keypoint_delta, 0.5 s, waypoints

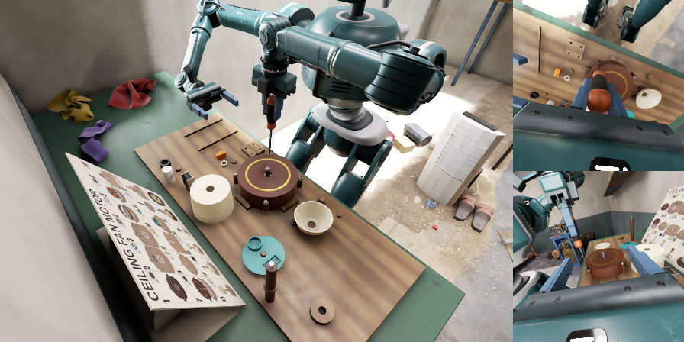R -115 475 742, 63 -1 -77, -77 0 -63, 100. L 37 443 669, -2 100 1, 74 2 -67, 29. Base. Camera 1485, -1 71 71, 100 1 0

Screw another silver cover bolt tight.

R500500500 L499506499462499513545501486 B500500500
